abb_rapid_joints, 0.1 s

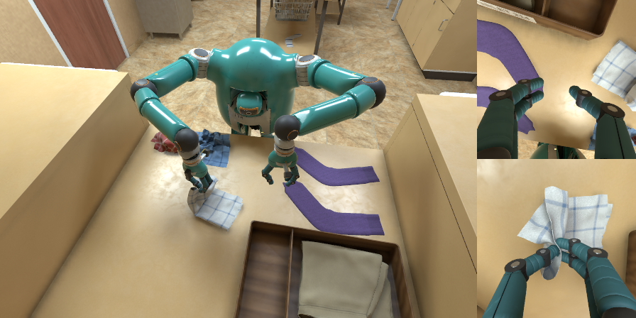R joints 106 47 -81 81 98 -83 -20, 556 -102 114, 5 3 -100, 23 97 4, 0, tips 0 -5 142, 12 7 145, -12 7 145. L joints 111 63 -83 96 -77 86 -20, 512 180 167, 6 0 -100, 24 -97 2, 39, tips 0 29 146, 12 -28 147, -12 -28 147. Torso joints 458. Base. Camera 1015 179 878, -62 -17 -77, -21 98 -5
T_ROB_R: MoveAbsJ [105.6,47.1,-80.7,81.0,97.9,-83.4,-20.3], vmax, fine, tool0;
T_ROB_R: g_MoveTo 0.0;
T_ROB_R: Set_thumb [0.0,-4.6,142.1];
T_ROB_R: Set_index [11.5,6.6,144.5];
T_ROB_R: Set_middle [-11.5,6.8,144.5];
T_ROB_L: MoveAbsJ [110.9,63.4,-83.0,96.1,-77.0,85.7,-20.2], vmax, fine, tool0;
T_ROB_L: g_MoveTo 39.1;
T_ROB_L: Set_thumb [0.0,28.5,145.6];
T_ROB_L: Set_index [11.5,-27.6,146.8];
T_ROB_L: Set_middle [-11.5,-27.8,146.9];
Set_torso [458.4];
Set_base [0.0,0.0,0.0];

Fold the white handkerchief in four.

T_ROB_R: MoveAbsJ [104.5,44.6,-80.8,79.4,96.6,-81.3,-19.5], vmax, fine, tool0;
T_ROB_R: Set_thumb [0.0,10.3,133.9];
T_ROB_R: Set_index [11.5,-5.6,139.0];
T_ROB_R: Set_middle [-11.5,-5.4,139.0];
T_ROB_L: MoveAbsJ [110.5,63.7,-83.6,94.2,-76.1,86.1,-31.2], vmax, fine, tool0;
T_ROB_L: g_MoveTo 41.4;
T_ROB_L: Set_thumb [0.0,29.5,145.6];
T_ROB_L: Set_index [11.5,-28.8,146.8];
T_ROB_L: Set_middle [-11.5,-28.2,146.9];
Set_torso [459.3];
Set_base [-0.1,0.1,0.0];
